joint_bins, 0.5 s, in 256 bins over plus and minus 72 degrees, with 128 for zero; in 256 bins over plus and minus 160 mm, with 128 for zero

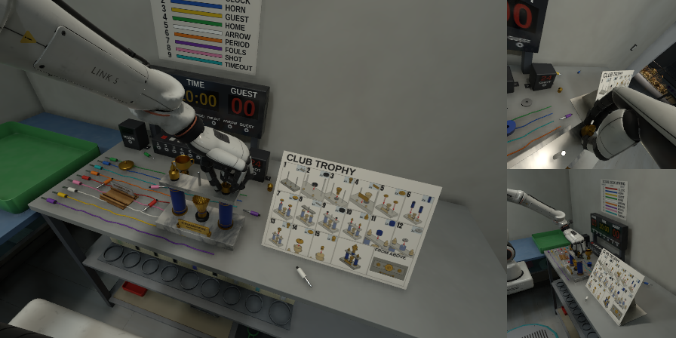R joints -4 -1 127 -62 55 81, 534 -77 202, 1 0 -100, 49 -87 0, 18, tips 21 47 176, 34 87 178, 9 85 177, -14 61 80, -31 59 72. Torso joints 574. Base. Camera 92 -240 634, 77 16 -62, 26 -96 8

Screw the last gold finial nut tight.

124 151 100 128 181 154 6 128 128 128 128 128 128 128 128 128 128 128 128 128 128 128 128 128 128 128
